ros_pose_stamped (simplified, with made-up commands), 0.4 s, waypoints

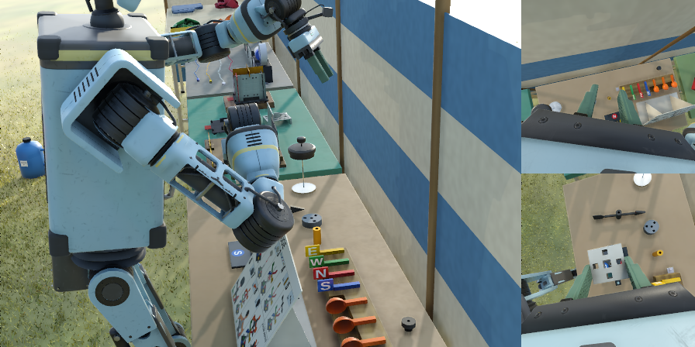R 302 49 959, 9 49 -87, 98 -18 0, 57. L 539 74 1174, 40 -30 -87, -59 -81 1, 36. Base. Camera -75 -1459 1644, 24 88 -41, 95 -30 -7
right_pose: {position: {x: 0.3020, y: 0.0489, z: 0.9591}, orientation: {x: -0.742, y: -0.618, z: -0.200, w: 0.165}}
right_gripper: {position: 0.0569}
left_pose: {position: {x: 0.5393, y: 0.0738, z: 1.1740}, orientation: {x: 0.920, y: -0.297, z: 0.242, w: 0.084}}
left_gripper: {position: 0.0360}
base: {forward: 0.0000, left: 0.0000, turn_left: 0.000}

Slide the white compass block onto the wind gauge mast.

right_pose: {position: {x: 0.3049, y: 0.0495, z: 0.8831}, orientation: {x: -0.742, y: -0.618, z: -0.201, w: 0.165}}
right_gripper: {position: 0.0490}
left_pose: {position: {x: 0.5390, y: 0.0737, z: 1.1740}, orientation: {x: 0.920, y: -0.297, z: 0.242, w: 0.084}}
